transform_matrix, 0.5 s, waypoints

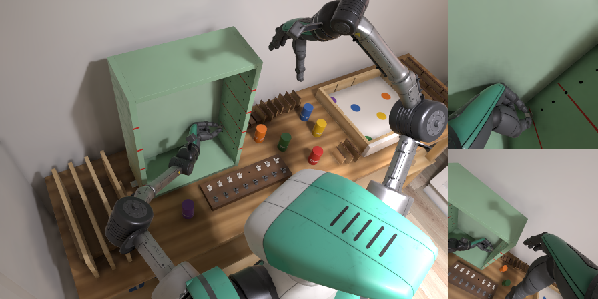R 467 -169 557, 0 0 -100, 100 0 0, 96, tips 15 -12 123, 21 106 124, 4 106 125, -13 107 122, -28 104 102. L 648 -114 112, 4 -98 -20, -100 -5 4, 2, tips 15 -34 124, 16 -58 126, 6 -44 68, -10 -41 61, -21 -40 55. Base. Camera -32 327 1126, 47 -34 -81, -46 -88 10
right matrix: 0.001 1.000 -0.001 0.467 1.000 -0.001 0.000 -0.169 0.000 -0.001 -1.000 0.557; gripper: 0.096; thumb: 0.015 -0.012 0.123; index: 0.021 0.106 0.124; middle: 0.004 0.106 0.125; ring: -0.013 0.107 0.122; little: -0.028 0.104 0.102
left matrix: 0.054 -0.998 0.038 0.648 -0.199 -0.048 -0.979 -0.114 0.978 0.045 -0.201 0.112; gripper: 0.002; thumb: 0.015 -0.034 0.124; index: 0.016 -0.058 0.126; middle: 0.006 -0.044 0.068; ring: -0.010 -0.041 0.061; little: -0.021 -0.040 0.055
base: 0.000 0.000 0.000

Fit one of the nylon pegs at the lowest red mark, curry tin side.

left matrix: 0.055 -0.998 0.038 0.647 -0.225 -0.049 -0.973 -0.119 0.973 0.045 -0.227 0.112; gripper: 0.000; thumb: 0.016 -0.038 0.123; index: 0.017 -0.053 0.125; middle: 0.006 -0.044 0.069; little: -0.020 -0.040 0.056
